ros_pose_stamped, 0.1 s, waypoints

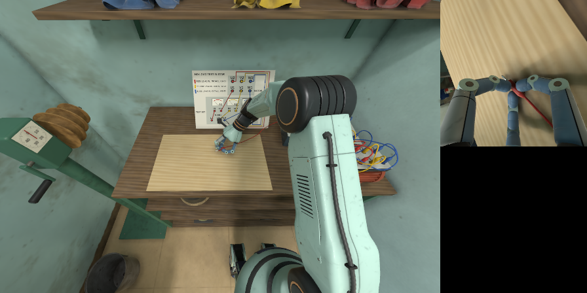R 487 203 916, -22 52 -82, 33 -75 -57, 11, tips 0 -13 132, 12 6 132, -12 6 133. Base. Camera 46 209 1521, 60 -1 -80, -1 -100 0
pose: {position: {x: 0.4870, y: 0.2032, z: 0.9164}, orientation: {x: -0.935, y: -0.196, z: 0.058, w: 0.291}}
gripper: {position: 0.0109}
thumb: {thumb_x: 0.0000, thumb_y: -0.0133, thumb_z: 0.1321}
index: {index_x: 0.0122, index_y: 0.0062, index_z: 0.1324}
middle: {middle_x: -0.0121, middle_y: 0.0058, middle_z: 0.1326}
base: {forward: 0.0000, left: 0.0000, turn_left: 0.000}

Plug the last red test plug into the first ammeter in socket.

pose: {position: {x: 0.4869, y: 0.2039, z: 0.9157}, orientation: {x: -0.935, y: -0.196, z: 0.058, w: 0.291}}
gripper: {position: 0.0000}
thumb: {thumb_x: 0.0000, thumb_y: -0.0109, thumb_z: 0.1307}
index: {index_x: 0.0070, index_y: 0.0041, index_z: 0.1291}
middle: {middle_x: -0.0071, middle_y: 0.0040, middle_z: 0.1294}
base: {forward: -0.0001, left: 0.0002, turn_left: 0.000}
